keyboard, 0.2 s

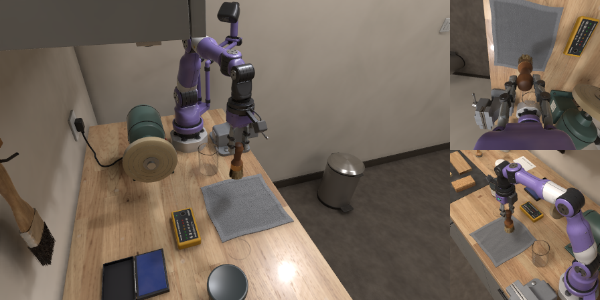R 45 423 589, 0 100 0, -86 0 -51, 29. Camera 618, 1 59 80, 100 -2 0

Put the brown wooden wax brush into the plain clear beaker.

> a22 r18 w31 e2 x10
